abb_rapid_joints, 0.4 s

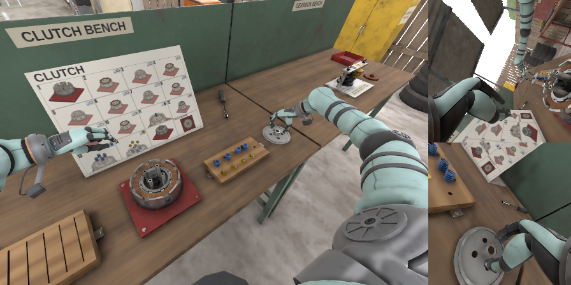R joints 32 73 -27 50 129 -66 -38, 497 -601 40, 0 0 -100, 93 37 0, 42, tips 12 12 105, 20 67 106, 5 67 105. L joints 47 31 -23 89 121 -63 -53, 539 21 195, 31 -65 -70, 11 75 -65, 5, tips 13 -27 105, 13 -52 106, 6 -37 62. Torso joints 272. Base. Head -29 41. Camera 117 -43 551, 60 -37 -71, -48 -87 5
T_ROB_R: MoveAbsJ [32.5,73.4,-27.5,49.6,129.2,-65.8,-38.4], vmax, fine, tool0;
T_ROB_R: g_MoveTo 41.9;
T_ROB_R: Set_thumb [12.3,12.4,104.6];
T_ROB_R: Set_index [20.0,66.7,105.8];
T_ROB_R: Set_middle [5.2,67.0,105.3];
T_ROB_L: MoveAbsJ [47.1,31.0,-22.9,89.0,121.5,-63.4,-52.8], vmax, fine, tool0;
T_ROB_L: g_MoveTo 4.6;
T_ROB_L: Set_thumb [12.8,-27.1,104.5];
T_ROB_L: Set_index [12.8,-51.9,105.7];
T_ROB_L: Set_middle [5.6,-36.5,62.1];
Set_torso [271.6];
Set_base [0.0,0.0,0.0];
Set_head [-29.2,40.5];

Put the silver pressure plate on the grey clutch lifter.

T_ROB_R: MoveAbsJ [32.1,72.0,-27.7,48.8,127.8,-64.3,-39.2], vmax, fine, tool0;
T_ROB_R: g_MoveTo 42.3;
T_ROB_R: Set_thumb [12.4,12.1,104.6];
T_ROB_R: Set_index [20.0,66.7,105.7];
T_ROB_R: Set_middle [4.6,67.6,105.2];
T_ROB_L: g_MoveTo 5.0;
T_ROB_L: Set_thumb [12.8,-27.5,104.6];
T_ROB_L: Set_index [12.5,-52.4,105.6];
T_ROB_L: Set_middle [5.5,-36.5,61.9];
Set_base [0.2,-0.1,0.0];
